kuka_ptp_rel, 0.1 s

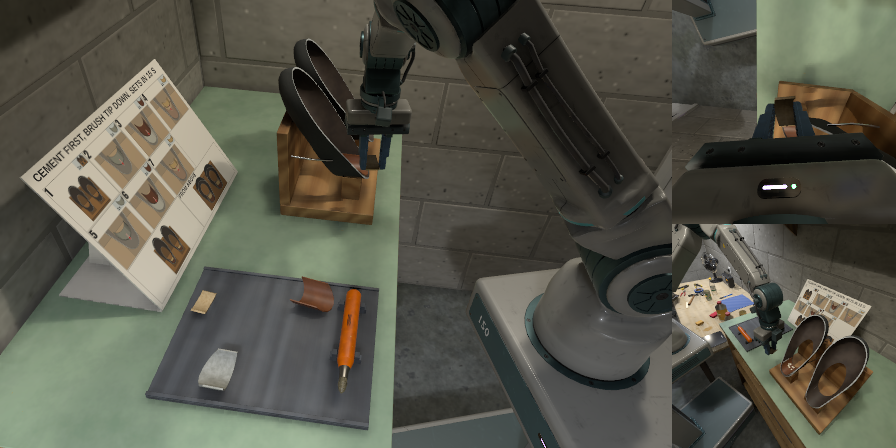R joints 15 42 -65 112 46 57 -6, 271 -407 161, -1 0 -100, 99 -11 -1, 26. Torso joints 554. Camera 501 311 665, -17 -73 -66, -98 19 4

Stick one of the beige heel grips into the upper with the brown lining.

PTP_REL {A1 3.33, A2 2.24, A3 1.11, A4 -3.51, A5 1.10, A6 1.19, A7 1.99}
GRIP(21.4)
